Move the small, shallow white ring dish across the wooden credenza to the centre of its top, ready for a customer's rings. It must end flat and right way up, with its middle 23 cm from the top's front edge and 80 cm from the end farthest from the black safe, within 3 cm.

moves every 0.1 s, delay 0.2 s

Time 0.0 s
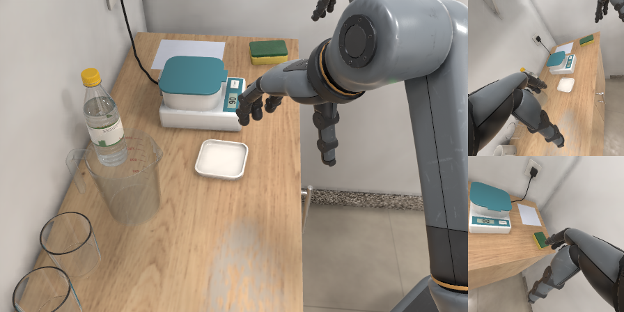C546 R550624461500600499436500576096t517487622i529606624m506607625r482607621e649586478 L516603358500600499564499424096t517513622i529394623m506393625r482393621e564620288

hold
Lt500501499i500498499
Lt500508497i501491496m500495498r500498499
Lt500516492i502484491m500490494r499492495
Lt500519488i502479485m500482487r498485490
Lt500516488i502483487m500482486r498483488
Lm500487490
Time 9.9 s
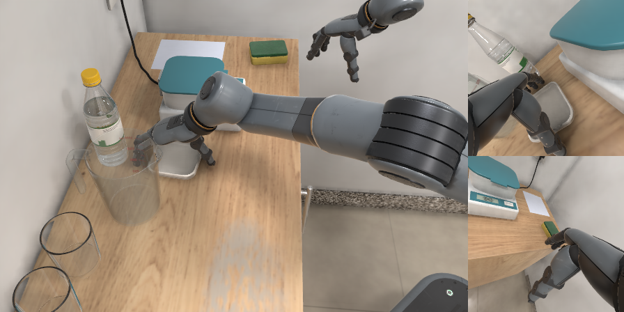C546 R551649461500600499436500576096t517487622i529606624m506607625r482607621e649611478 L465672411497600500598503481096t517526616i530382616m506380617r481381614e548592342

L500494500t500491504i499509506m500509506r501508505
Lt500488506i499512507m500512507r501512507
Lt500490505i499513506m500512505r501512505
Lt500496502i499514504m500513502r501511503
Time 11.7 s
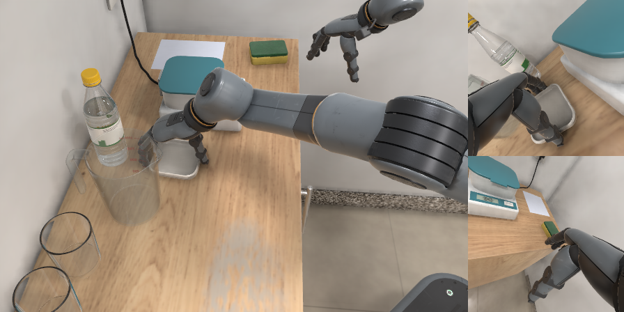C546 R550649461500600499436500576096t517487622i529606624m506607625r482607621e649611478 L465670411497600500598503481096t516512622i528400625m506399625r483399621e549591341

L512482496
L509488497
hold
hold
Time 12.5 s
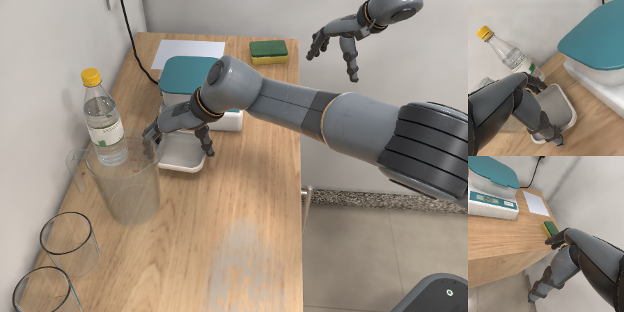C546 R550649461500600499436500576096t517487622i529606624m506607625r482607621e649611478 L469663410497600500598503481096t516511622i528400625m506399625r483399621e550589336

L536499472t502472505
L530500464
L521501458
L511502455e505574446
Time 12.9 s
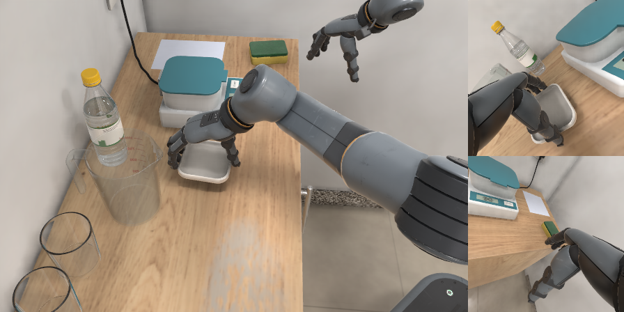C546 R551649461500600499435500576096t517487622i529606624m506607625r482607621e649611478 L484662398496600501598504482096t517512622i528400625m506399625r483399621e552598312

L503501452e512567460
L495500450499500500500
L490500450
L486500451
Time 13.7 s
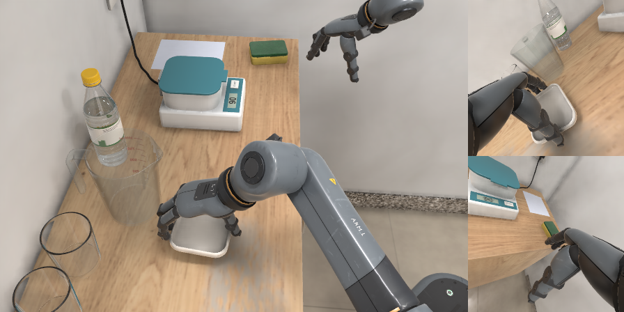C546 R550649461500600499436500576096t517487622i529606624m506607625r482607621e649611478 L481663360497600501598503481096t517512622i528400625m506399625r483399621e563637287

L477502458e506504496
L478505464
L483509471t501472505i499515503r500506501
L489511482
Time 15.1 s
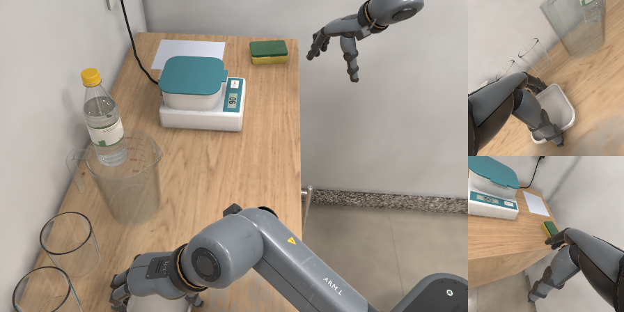C546 R551649461500600500436500576096t517487622i529606624m506607625r482607621e649611478 L467670334497600500598503481096t517512622i529399625m506399625r483399621e568643284

Lt500501500i500499500m500499500r500499500
Lt500501500i500498500
Lt500501500i500498500m500498500r500498500
Lt500501500i500499500m500497500r500497500
Lt500503498i500496498m500494499r499494499
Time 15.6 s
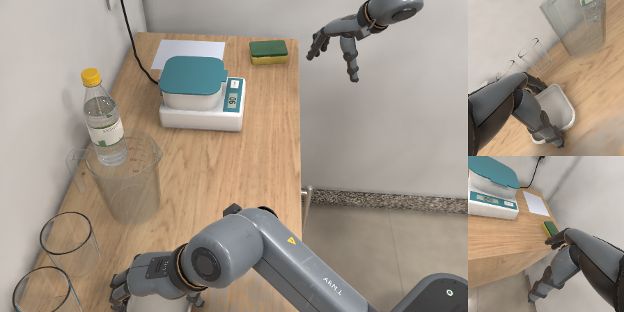C546 R550649461500600500436500576096t517487622i529606624m506607625r482607621e649611478 L467670334497600500598503481096t517514621i529397624m506398625r482398621e568643284

Lt500502499
Lt500499500
Lr500499500
hold
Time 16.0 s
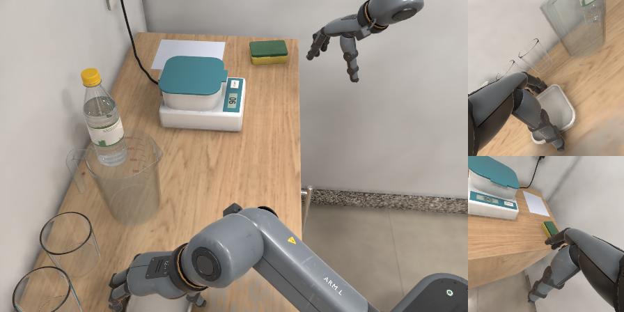C546 R550649461500600500436500576096t517487622i529606624m506607625r482607621e649611478 L467670334497600500598503481096t516517620i529393623m506392624r482392620e568643284

hold
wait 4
L500499500t500513494i501496497m500495497r499495497
L500492500t500507497i500499499m500497498
L501483500t500506497i500495498m500496498
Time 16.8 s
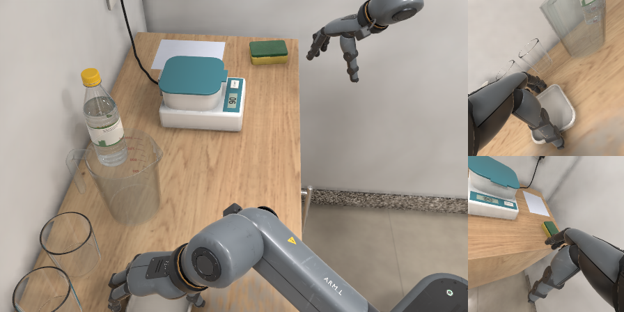C546 R550649461500600500436500576096t517487622i529606624m506607625r482607621e649611478 L467670334497600500598503481096t517517620i529392622m506390623r482390620e568643284

L504470500
L508461500t500501499
L514458501
L519460501t500498501e501493498
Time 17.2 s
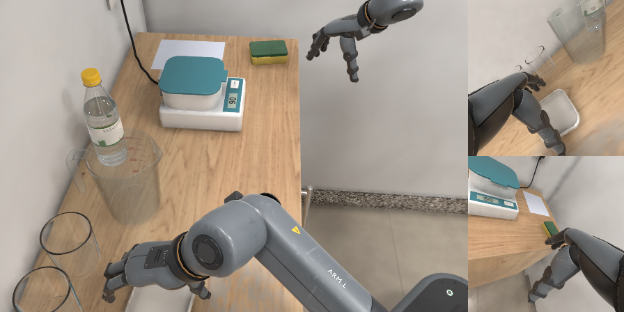C546 R550649461500600500436500576096t517487622i529606624m506607625r482607621e649611478 L468658334497600500598503481096t517523617i530387620m506387621r481386617e567641284

L519468501t500499501i500502500m500501500e501493498
L517477501t500492503i500505502m500503501
L510487500t500487505i500508503m500505501
Lt500477505i499512503m500506501
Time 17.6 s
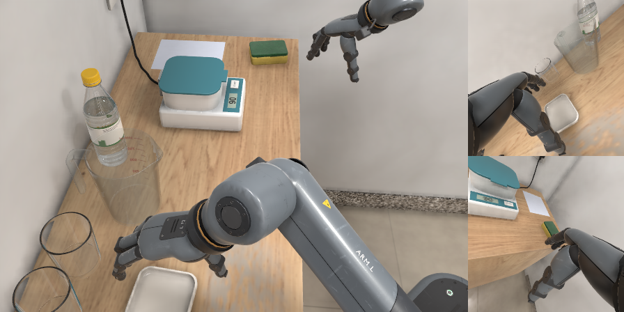C546 R551649461500600499436500576096t517487622i529606624m506607625r482607621e649611478 L476644335497600501598504482096t517521618i530389620m506388621r481386617e568639284

Lt500503498i500495498m500497499
hold
Li501491497
hold
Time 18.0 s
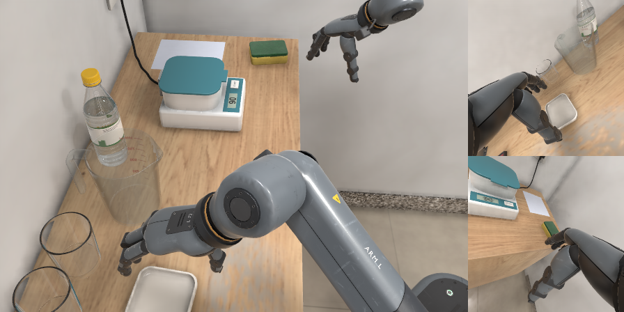C546 R550649461500600500436500576096t517487622i529606624m506607625r482607621e649611478 L477643335497600500598503481096t517514620i530390621m506388621r481386617e568639284

hold
hold
hold
hold
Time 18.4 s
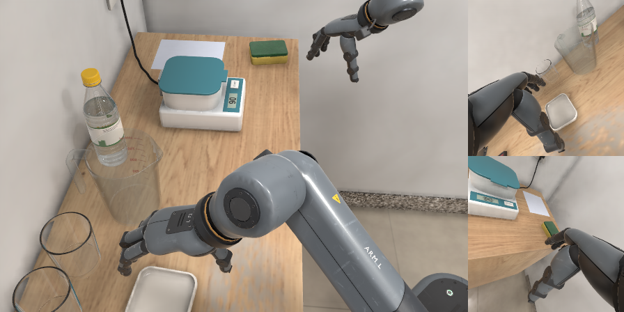C546 R550649461500600500436500576096t517487622i529606624m506607625r482607621e649611478 L477643335497600500598503481096t516519618i530388620m506387621r481386617e568639284

hold
hold
hold
hold
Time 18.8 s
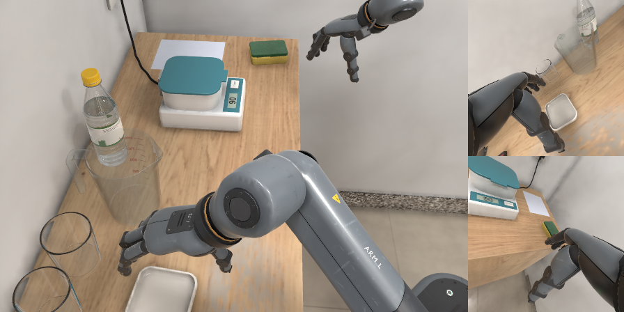C546 R550649461500600500436500576096t517487622i529606624m506607625r482607621e649611478 L477643335497600500598503481096t516519618i530388620m506387621r481386617e568639284

hold
hold
hold
hold
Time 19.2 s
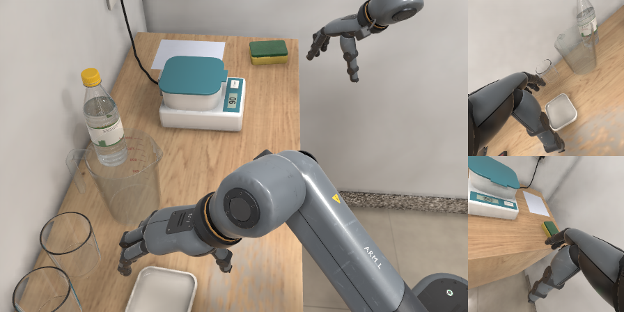C546 R550649461500600500436500576096t517487622i529606624m506607625r482607621e649611478 L477643335497600500598503481096t516519618i530388620m506387621r481386617e568639284

done
